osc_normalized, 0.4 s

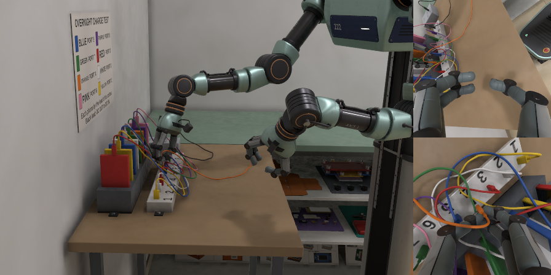R 663 -133 949, 32 20 -92, 74 56 38, 0, tips 0 -6 143, 12 10 147, -12 -3 143. L 446 124 998, 14 -61 -78, -61 57 -55, 22, tips 0 20 129, 12 -19 130, -12 -19 131. Base. Camera 915 1172 1398, -28 -92 -27, -96 29 1

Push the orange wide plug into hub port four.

[-0.013, 0.010, -0.049, -0.040, 0.013, -0.008, 1.00, 0.000, 0.000, 0.000, 0.000, 0.000, 0.000, 0.000, 0.000, 0.000, 0.000, 0.000, 0.000, 0.000, 0.000, 0.000, 0.66, 0.000, 0.000, 0.000, 0.000, 0.000, 0.000, 0.000, 0.000, 0.000, 0.000, 0.000, 0.000]
